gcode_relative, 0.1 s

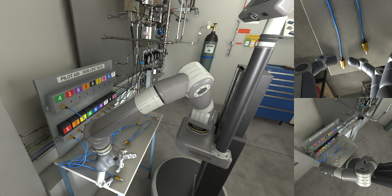R 368 444 744, -15 -11 -98, -10 -99 12, 26, tips 0 -26 158, 30 124 158, 0 23 160, -30 124 157. Camera 97 750 1353, 36 -82 -45, -90 -43 6

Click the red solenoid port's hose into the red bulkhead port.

G91 G1 X-0.3 Y0.1 Z-2.0 A0.0 B0.0 C0.0 S18.8
M100 (middle) 0.0 -1.5 0.0
